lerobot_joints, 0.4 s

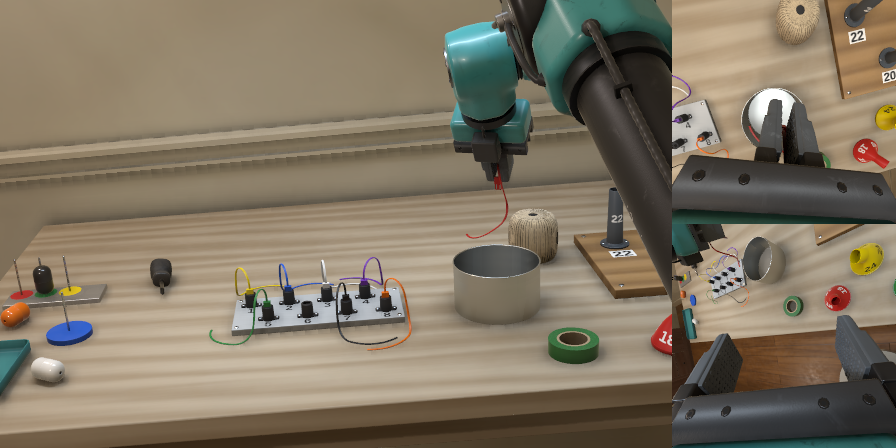R joints -1 0 132 102 -11 105, 451 -244 288, 70 7 -71, -42 -76 -49, 94. L joints -32 63 61 -8 39 160, 769 -186 198, 30 -41 -86, -81 -59 0, 9. Camera -171 608 572, 82 -46 -34, -52 -85 -8
{"right_j1.pos": -1.3, "right_j2.pos": 0.5, "right_j3.pos": 131.8, "right_j4.pos": 102.2, "right_j5.pos": -11.4, "right_j6.pos": 104.7, "right_grip.pos": 100, "left_j1.pos": -31.6, "left_j2.pos": 62.6, "left_j3.pos": 61.2, "left_j4.pos": -7.7, "left_j5.pos": 38.6, "left_j6.pos": 160.1, "left_grip.pos": 9}

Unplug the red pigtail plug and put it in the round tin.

{"right_j1.pos": -1.2, "right_j2.pos": 0.5, "right_j3.pos": 131.8, "right_j4.pos": 102.2, "right_j5.pos": -11.4, "right_j6.pos": 104.7, "right_grip.pos": 100, "left_j1.pos": -32.6, "left_j2.pos": 63.3, "left_j3.pos": 60.3, "left_j4.pos": -6.9, "left_j5.pos": 39.4, "left_j6.pos": 159.0, "left_grip.pos": 0}
